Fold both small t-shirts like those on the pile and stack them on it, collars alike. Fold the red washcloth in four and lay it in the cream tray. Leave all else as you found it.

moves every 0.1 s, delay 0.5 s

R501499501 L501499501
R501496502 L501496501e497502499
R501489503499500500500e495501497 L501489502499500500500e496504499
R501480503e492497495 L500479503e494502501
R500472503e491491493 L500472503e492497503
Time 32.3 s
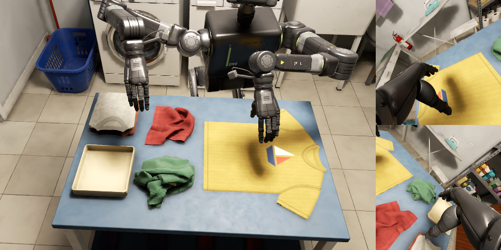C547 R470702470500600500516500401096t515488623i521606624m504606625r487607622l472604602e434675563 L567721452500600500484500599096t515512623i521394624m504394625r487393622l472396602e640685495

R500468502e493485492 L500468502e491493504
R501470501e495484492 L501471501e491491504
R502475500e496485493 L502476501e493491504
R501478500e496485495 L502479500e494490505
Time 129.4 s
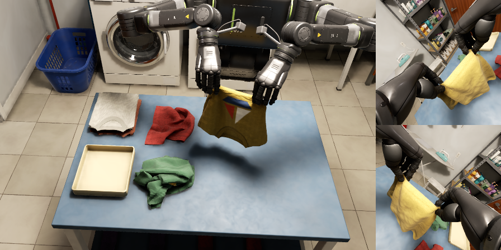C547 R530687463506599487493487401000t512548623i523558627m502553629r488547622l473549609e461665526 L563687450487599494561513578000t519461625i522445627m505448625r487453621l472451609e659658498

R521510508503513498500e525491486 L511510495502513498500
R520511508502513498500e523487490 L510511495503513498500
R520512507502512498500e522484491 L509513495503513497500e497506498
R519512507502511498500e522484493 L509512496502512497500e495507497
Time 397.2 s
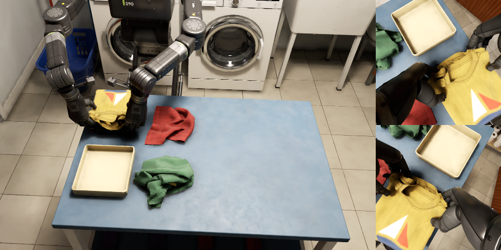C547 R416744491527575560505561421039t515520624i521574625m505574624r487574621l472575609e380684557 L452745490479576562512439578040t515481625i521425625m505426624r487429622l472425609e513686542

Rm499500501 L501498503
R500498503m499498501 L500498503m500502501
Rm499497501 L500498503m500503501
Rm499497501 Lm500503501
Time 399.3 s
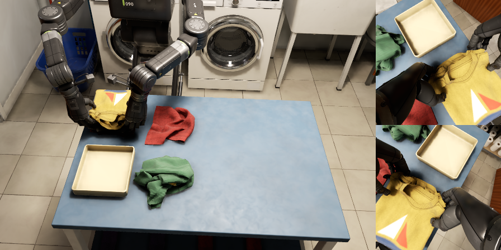C547 R416744489527579555505556417037t515521625i521573625m504573625r487573622l472575609e376683558 L452743487479580557512444582036t515479624i521427625m504428625r487427621l472425609e516685542

R495491487484500501500 L504492486483499501500
R495485489484500501500 L504486488484500500500
R495480491485501500500 L505480491485500500500
R495477496486501500500 L505476495487500501500
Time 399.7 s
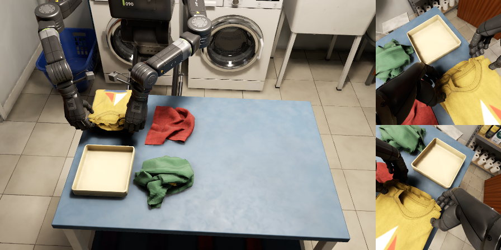C547 R415742481526589538505538408037t515521625i521573625m504573625r487573622l472575609e371681559 L453742479478589540513462591036t515479624i521427625m504428625r487427621l472425609e520684542

R496475500488500500500e482487508 L506475499488500501500e518488504
R498474503489500500500 L505474502489500501500e517486504
R499474505490500500500 L505474505490500500500
R500475506492500500500 L506475506492500500500
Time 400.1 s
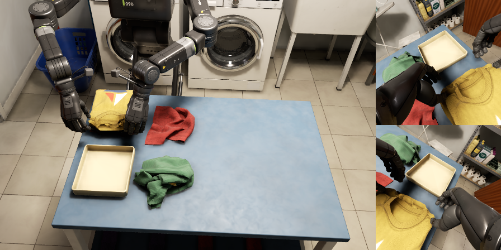C547 R413739475525595518505517402037t515521625i521573625m504573625r488573622l472575609e364679562 L454739473477595520513483598036t515479624i521427625m504428625r487427621l472425609e526682543

R500476507493500501500 L506477507493500500500
R501479508495500500500 L505479507495500500500
R501483508497500500500 L504483508497500500500
R502487506 L503487507
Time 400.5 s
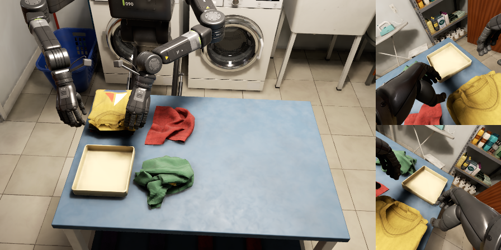C547 R411730474525597502504501400037t515521625i521573625m504573625r488573622l472575609e357674566 L456729471476597504513499599036t515479624i521427625m504428625r487427621l472425609e533677545

R502492505 L502492505
R501495503
R500498502499500500500 L500498502
R500498501
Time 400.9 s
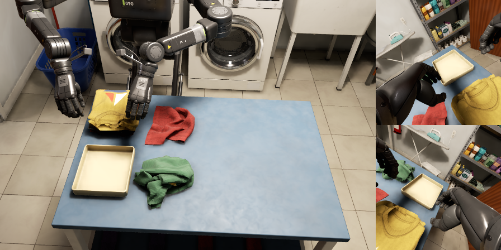C547 R412721476524597493504492400037t515521625i521573625m504573625r488573622l472575609e353671568 L458720474476597495513508599036t515479624i521427625m504428625r487427621l472425609e538674546

hold
hold
hold
hold
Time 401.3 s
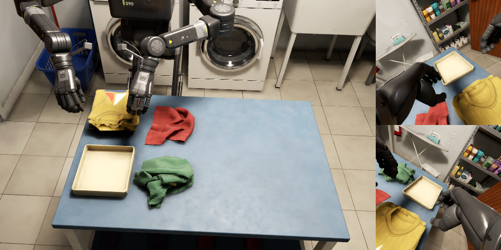C547 R412719477524597493504492400037t515521625i521573625m504573625r488573622l472575609e352670569 L458719475476597495513508599036t515479624i521427625m504428625r487427621l472425609e539673547

R501499500
hold
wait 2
B501502500
B506508501
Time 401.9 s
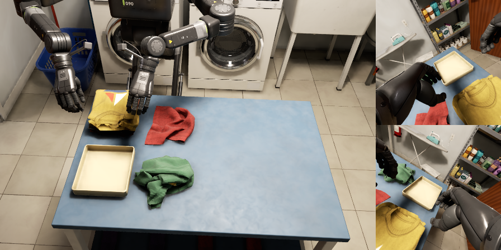C547 R412719477524597492504491401037t515521625i521573625m504573625r488573622l472575609e352670569 L458719475476597495513508599036t515479624i521427625m504428625r487427621l472425609e539673547

B515518502
B524528503
L505502496500500501500 B532537504
B537544505
B540548505
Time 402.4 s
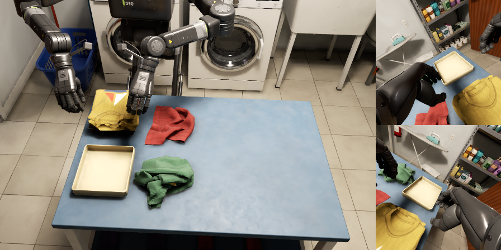C547 R412718477524597492504491401037t515521625i521573625m504573625r488573622l472575609e353670568 L459718475476597495513508599036t515479624i521427625m504428625r487427621l472425609e540673546

B540549505
R498497504500500500500 B540548505
L499497504 B537544505
B531538504
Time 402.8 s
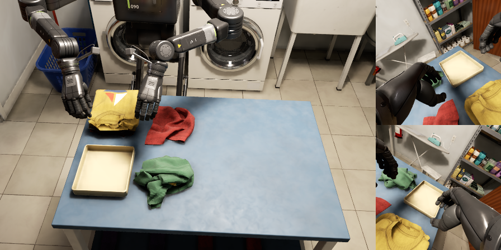C547 R425719464524597492505491401037t515521625i521573625m504573625r488573622l472575609e368670552 L472719463476597494512509599036t515479624i521427625m504428625r487427621l472425609e555673533

B524529503
B516520502
B508509502
hold
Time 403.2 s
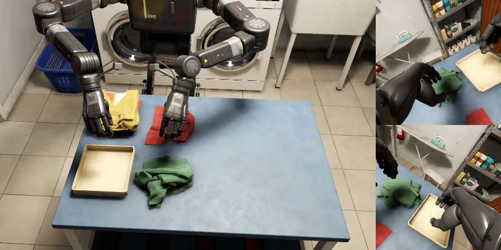C547 R447719444524597493507491401037t515521625i521573625m504573625r488573622l472575609e386670533 L493719443476597494510509599036t515479624i521427625m504428625r487427621l472425609e574673516

hold
hold
hold
hold
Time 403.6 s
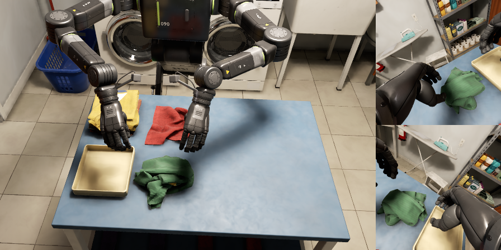C547 R459719433524597494508491401037t515521625i521573625m504573625r488573622l472575609e395670524 L506719433476597494510508599036t515479624i521427625m504428625r487427621l472425609e584673508

hold
hold
hold
hold
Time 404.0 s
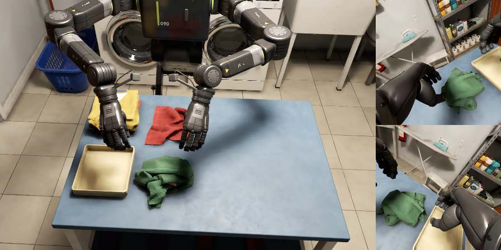C547 R458718434525597493508491401037t515521625i521573625m504573625r488573622l472575609e395670524 L504718434476597494510509599036t515479624i521427625m504428625r487427621l472425609e583673508

hold
R500499501499498501500t500499500i500501500m500501500r500501500l500502500 L501499501t500502500i500498500m500498500r500498500l500498500
R500499501498496501500t500498500i500502500m500502500r500503500l500503500 L502499501500501500500t500508500i500492500m500492500r500492500l500493500
R499500501496494502500 L503498502499502500500l500493500
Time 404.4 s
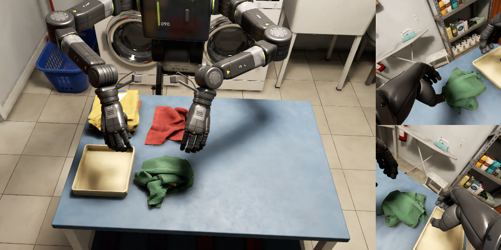C547 R459719434524597493508491401037t515521625i521573625m504573625r488573622l472575609e395670524 L505719433476597494509509599036t515479624i521427625m504428625r487427621l472425609e583673508

R499500501494493503500 L504497503499503500500
R498501501493491503500 L505497503498505499500
R498502500492489503500 L506497503498506499500
R498503500491487503500 L506497503497506499500
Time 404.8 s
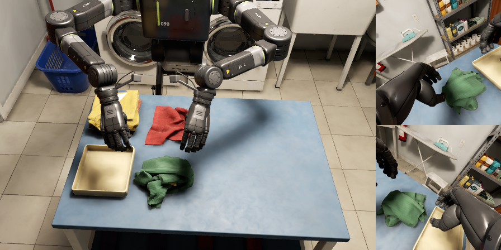C547 R458719434524597493510491401038t515520625i521573625m504573625r488573622l472576609e395670524 L505719433476597494509509599038t515480624i521426625m504426625r487426621l472423609e583673508

R499504500490487503500 L507498504498506499500
R498504501490488503500 L507498505498506499500
R498505501490488502500 L507498506497507499500
R499505501490488502500 L508498506497507499500
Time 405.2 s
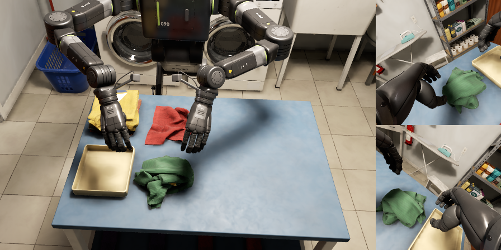C547 R458719434521597488520484403041t515519625i521575625m504575625r488576622l472578609e393672525 L507718434476597493515510598051t515486624i521420625m504420625r487420621l472417609e586673509

R500506501491488501500 L508498506497508499500
R499507501491488501500 L508498506497508499500
R499507501491488501500 L508499506497508499500
R499508501491489500500 L508499507496508499500
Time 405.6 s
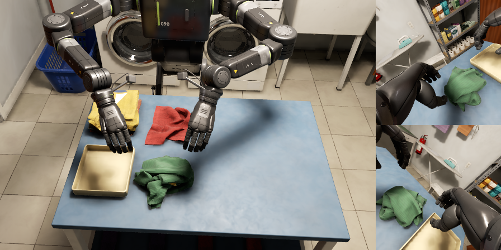C547 R457721433520596479537473411041t515519625i521575625m504575625r488576622l472578609e390675527 L509718435477597493523513597052t515486624i521420625m504420625r487419621l472417609e590674511

R500507501491489500500 L508499507496508499500
R499508501490489499500 L509499507496508499500
R500508501490489499500 L509499507497509499500
R500510501491489499500 L509499508496509499500
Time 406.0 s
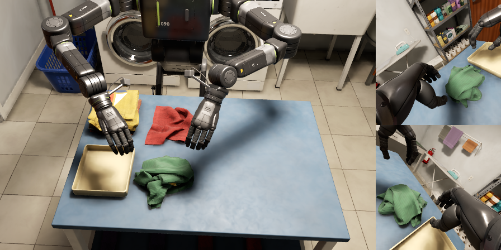C547 R457724432522593471552463422041t515519625i521575625m504575625r488576622l472578609e388680529 L512717437478597491533517593052t515486624i521420625m504420625r487419621l472417609e594674514

R502510501491489499500 L509499508496510499500
R504511501491489498500 L509500509495510499500
R506512501491489497500 L510500510495511499500
R508513500491489497500 L510500511495511499500
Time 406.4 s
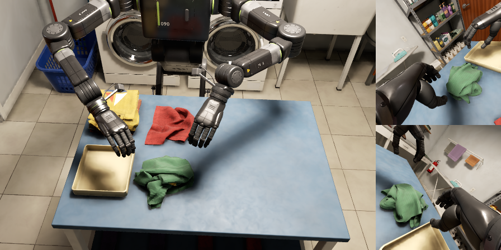C547 R457727432528589463562454436041t515519625i521575625m504575625r488576622l472578609e388690531 L515717439478597488543521588052t515486624i521420625m504420625r487419621l472417609e599675517

R509514500491489497500 L510500511495511500500e512501511
R511515500492490496500 L510500511495511500500
R511516500493490496500 L511500511494511500500
R510515500494491497500 L510501511495511500500
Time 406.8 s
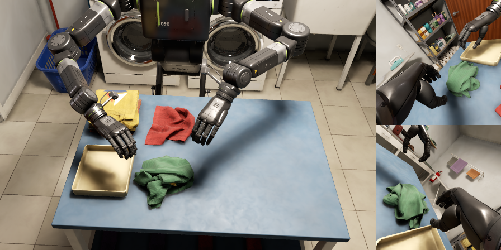C547 R458732432537583458569445453041t515519625i521575625m504575625r488576622l472578609e391703533 L519718442478596485556526579052t515486624i521420625m504420625r487419621l472417609e603676521

R509512500494492497500 L508501510496509500500
R507508501495494498500 L506500508497507500500
R505506501497496498500 L503499506497505500500
R502502501 L502499504
